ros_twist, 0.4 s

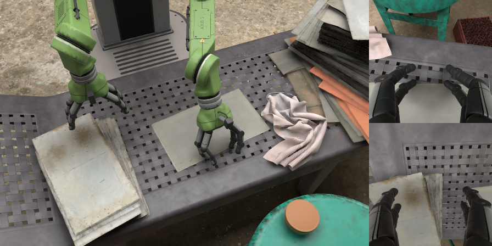R 401 -232 106, 0 0 -100, 0 100 0, 126, tips 18 -74 147, 18 74 147, -18 74 147, -18 -74 147. L 595 60 25, 53 6 -85, 11 -99 0, 60, tips 18 38 147, 18 -38 147, -18 -38 147, -18 38 147. Camera 1022 -214 897, -53 20 -83, 36 93 0

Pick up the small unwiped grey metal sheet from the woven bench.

right_twist: {linear: {x: 0.000, y: 0.000, z: 0.000}, angular: {x: 0.00, y: 0.00, z: 0.00}}
right_gripper: {position: 0.126}
right_thumb: {thumb_x: 0.000, thumb_y: 0.000, thumb_z: 0.000}
right_index: {index_x: 0.000, index_y: 0.000, index_z: 0.000}
right_middle: {middle_x: 0.000, middle_y: 0.000, middle_z: 0.000}
right_ring: {ring_x: 0.000, ring_y: 0.000, ring_z: 0.000}
left_twist: {linear: {x: -0.183, y: -0.049, z: 0.000}, angular: {x: 0.01, y: 0.00, z: -0.46}}
left_gripper: {position: 0.060}
left_thumb: {thumb_x: 0.000, thumb_y: 0.000, thumb_z: 0.000}
left_index: {index_x: 0.000, index_y: 0.000, index_z: 0.000}
left_middle: {middle_x: 0.000, middle_y: 0.000, middle_z: 0.000}
left_ring: {ring_x: 0.000, ring_y: 0.000, ring_z: 0.000}
